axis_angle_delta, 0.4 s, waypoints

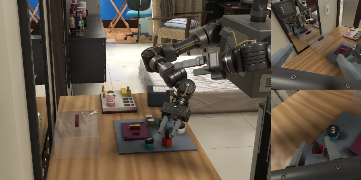R 452 147 910, 51 60 -62, 76 -65 0, 44. L 460 395 1244, 71 -62 -32, -70 -61 -38, 110. Base. Camera 801 1455 1577, -16 -93 -34, -99 16 1

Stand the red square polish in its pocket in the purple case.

right position: 0.0 -0.1 -0.1; rotation: 0.98 -0.19 0.02 0.1; gripper: 1.1
left position: 0.0 0.0 0.0
base: 0.0 0.0 0.0
